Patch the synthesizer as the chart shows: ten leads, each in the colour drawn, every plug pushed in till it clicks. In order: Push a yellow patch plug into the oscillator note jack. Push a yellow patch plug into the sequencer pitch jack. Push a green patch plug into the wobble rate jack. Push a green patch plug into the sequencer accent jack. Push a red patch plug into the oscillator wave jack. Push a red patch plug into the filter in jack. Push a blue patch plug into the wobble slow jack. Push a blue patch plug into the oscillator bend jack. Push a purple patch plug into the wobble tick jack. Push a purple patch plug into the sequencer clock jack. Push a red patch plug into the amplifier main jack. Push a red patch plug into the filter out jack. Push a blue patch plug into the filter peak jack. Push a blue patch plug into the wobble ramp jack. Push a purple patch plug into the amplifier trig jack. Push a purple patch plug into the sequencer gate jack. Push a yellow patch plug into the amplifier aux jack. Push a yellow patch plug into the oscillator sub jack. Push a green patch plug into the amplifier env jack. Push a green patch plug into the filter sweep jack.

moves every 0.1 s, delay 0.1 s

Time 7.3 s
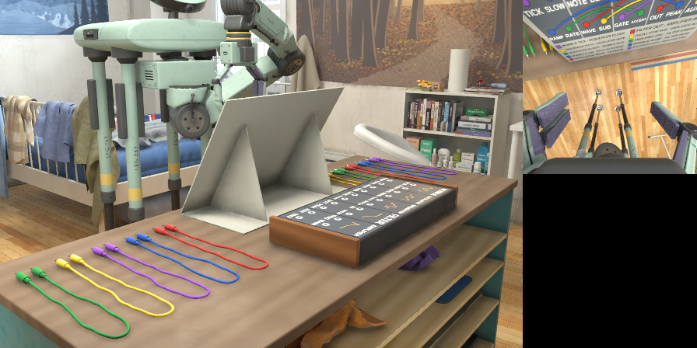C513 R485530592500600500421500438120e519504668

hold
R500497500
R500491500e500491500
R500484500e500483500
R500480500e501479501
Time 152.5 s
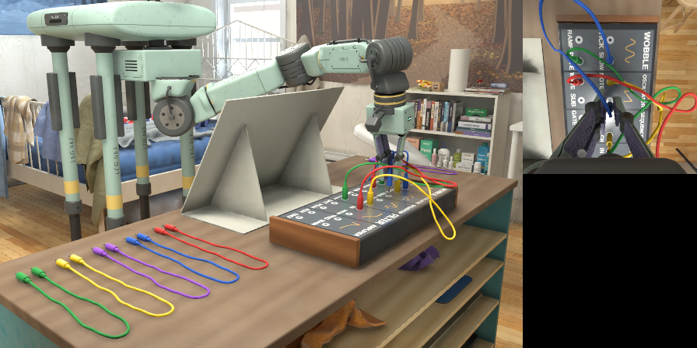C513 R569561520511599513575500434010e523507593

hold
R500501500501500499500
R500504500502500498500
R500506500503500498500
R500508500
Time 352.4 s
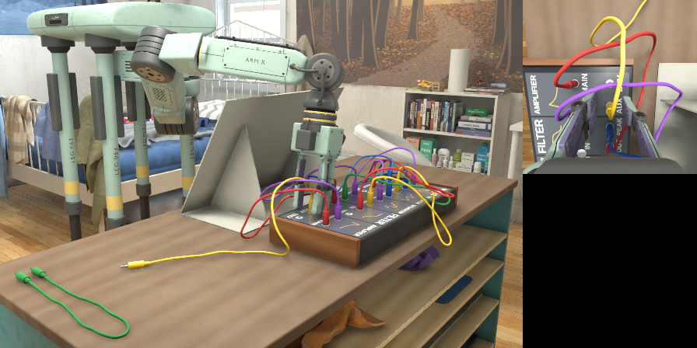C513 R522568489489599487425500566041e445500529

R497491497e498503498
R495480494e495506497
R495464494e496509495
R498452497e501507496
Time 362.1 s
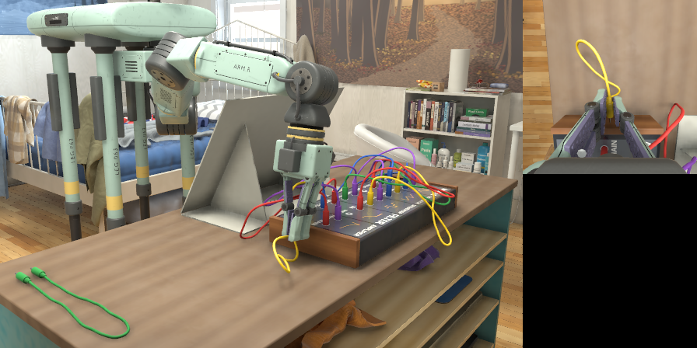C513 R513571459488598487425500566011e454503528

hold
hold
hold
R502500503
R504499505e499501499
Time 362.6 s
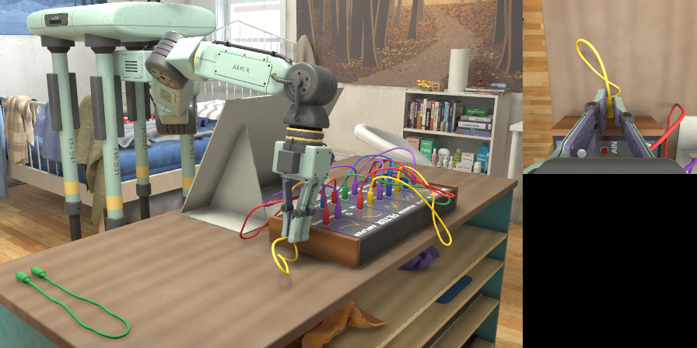C513 R513572459489599487425500566011e454503528

R505497505e498502499
R503495503e498503498
R504493504e499502499
R504491505e499501499
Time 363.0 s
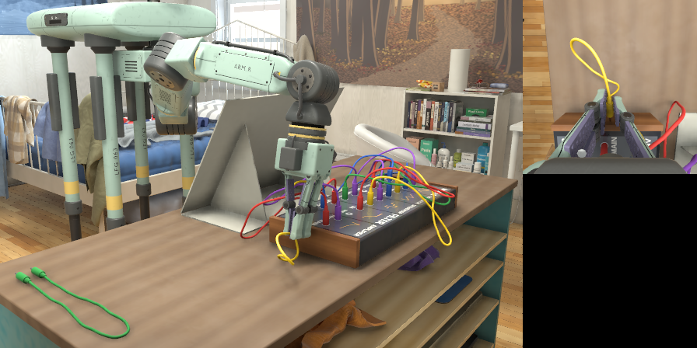C513 R514570460488598487425500566011e453503528

R505490506e499501500
R506491506e499501500
R506493507e500502499
R506494507500500500500e500501499
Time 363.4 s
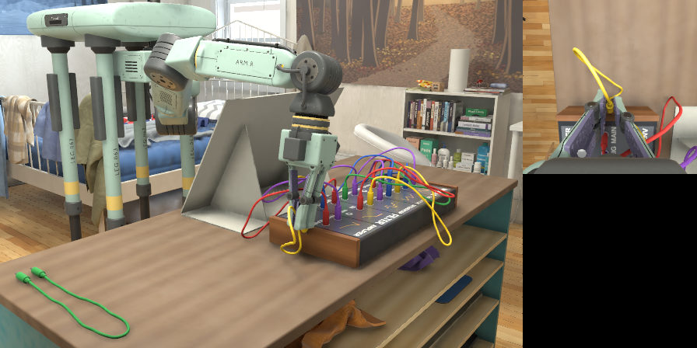C513 R516567462488598487425500566011e453504528

R506496508e500501499
R506498507500500500494e500503498
R504499505501500500494e499505498
R502500502501500500494e499506497
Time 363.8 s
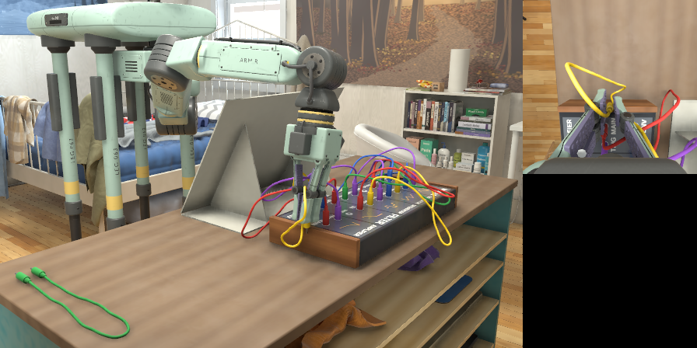C513 R518565465488598486425500566011e452504527

Re499504498
R501498501
R501489500e500501501
R500477500500500499500e499502500
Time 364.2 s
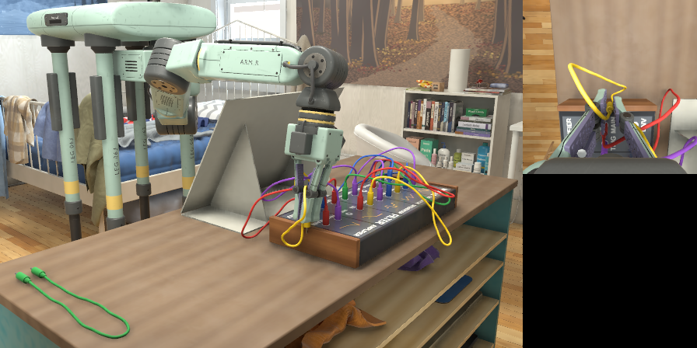C513 R518565465488598487425499566010e452506527

R500461500501500496500e498498501
R500449500502500494500e499490505
R503441504502500492500e503483508
R508440511503499492500e505481512
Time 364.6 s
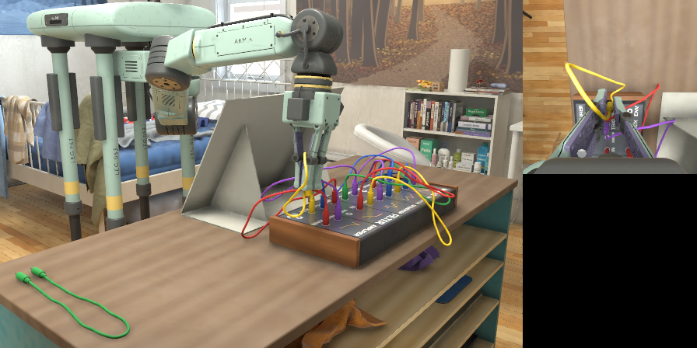C513 R518548465494599489425503566010e452504527

R517452527503499493500e503486508
R526467542502500495500e500490505
R532485553502500498500e499495503
R534495556502500499500e504501500
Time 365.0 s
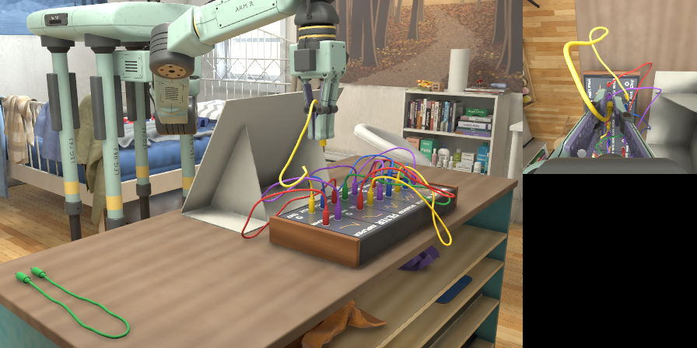C513 R526530478504600491425508566010e453498531

R534501557e507501501
R534502558502500500500e511498503
R535501559502500500500e518500503
R535501558502500500500e522506501
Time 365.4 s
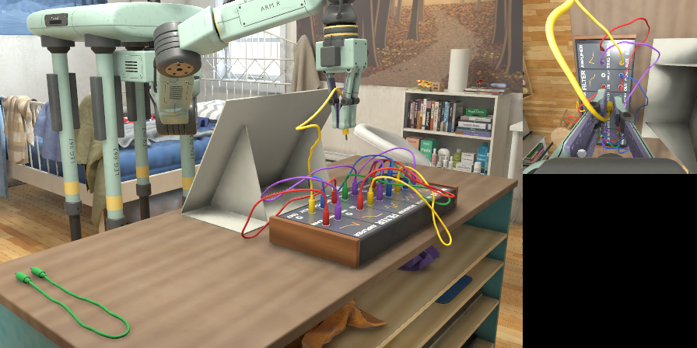C513 R540530501504600493425507566010e455497531

R533506555e524506503
R532513553501500502500e526504506
R523530539498500506500e524507504
R514549524496500509500e521513500
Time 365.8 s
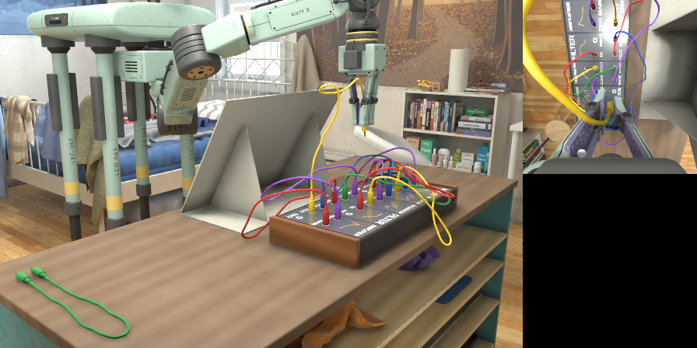C513 R553533523502600494425505566010e465499533

R505558508495500509500e515517496
R501555502496500508500e511517496
R499544500497500505500
R499530500
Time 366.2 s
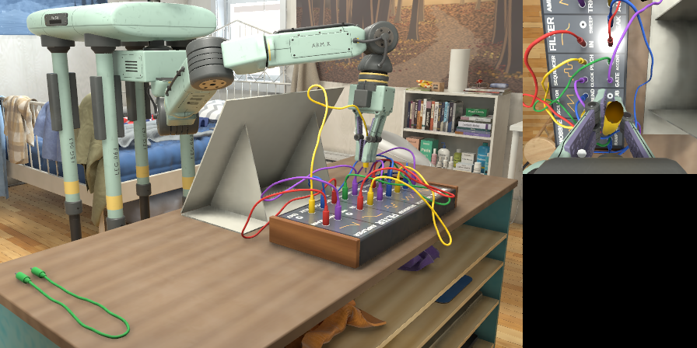C513 R555555527489599488425500566010e472505532

R499514500
R500504500
R500500500
hold
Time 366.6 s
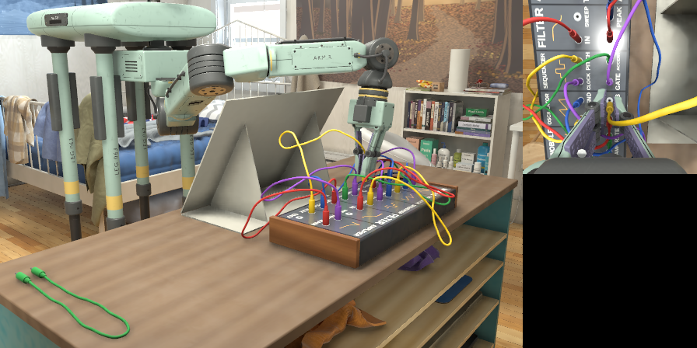C513 R555561527489598487425500566010e472508531

hold
hold
hold
hold
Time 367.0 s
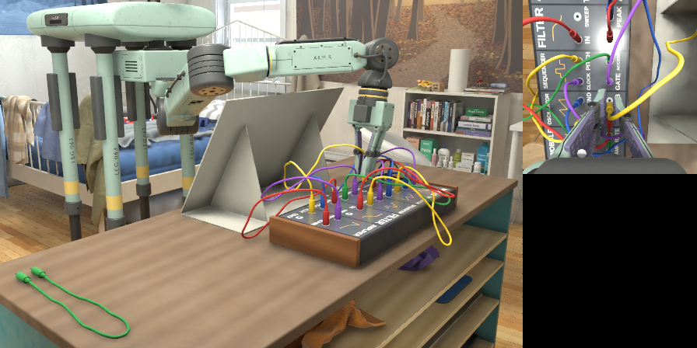C513 R555561527489598487425500566010e472508531

hold
hold
R500503499
R500506498
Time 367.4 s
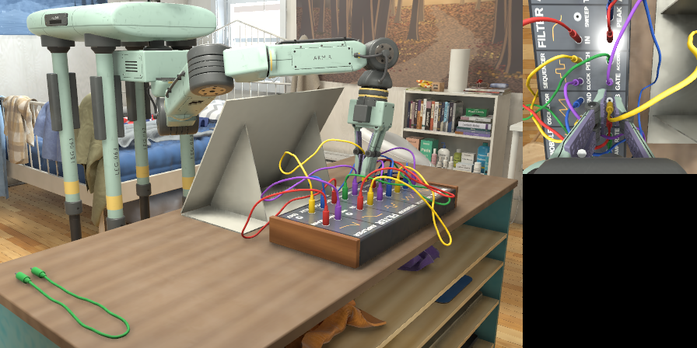C513 R555561527489598487425500566010e472508531

R500508499
R500507500
R500507500
R500507500
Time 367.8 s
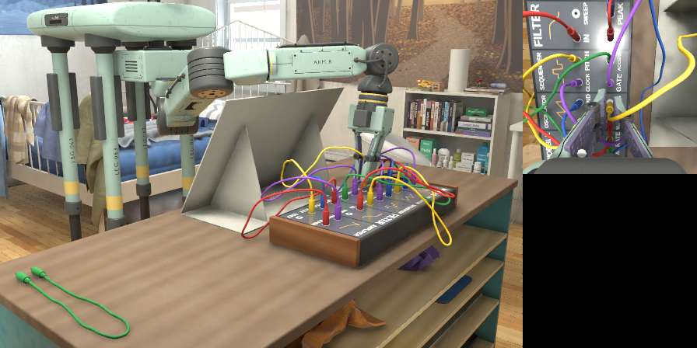C513 R555564527488598487425500566010e472509530

R500508500
R500509500
R500507500
R500508500
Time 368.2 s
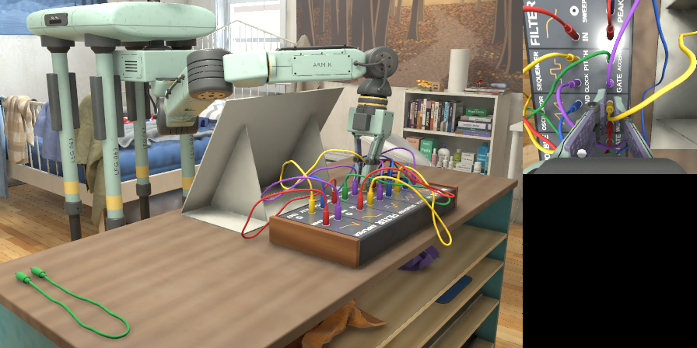C513 R555565527489598487425500566010e472510530

R500510500
R500510500
R500510499
R500508499
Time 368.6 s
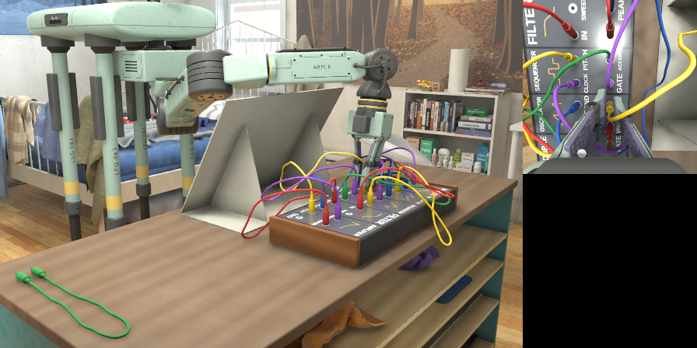C513 R555567527489598487425500566010e472511530

R500509500
R500511500
hold
R500512499
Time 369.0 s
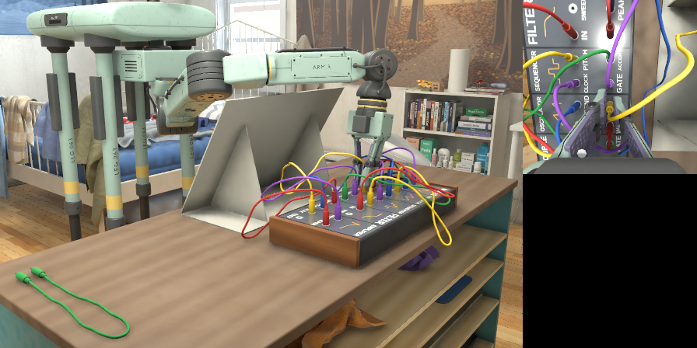C513 R555567527489598486425501566010e472511530

hold
hold
R501504499
R501506499500500501531
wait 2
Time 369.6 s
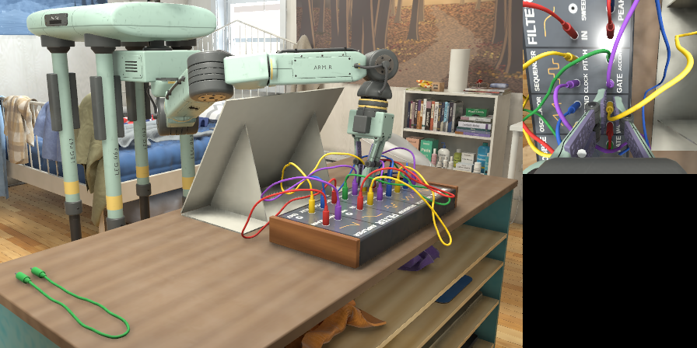C513 R555567527488598486425500566012e472511530

R500502500
hold
hold
hold
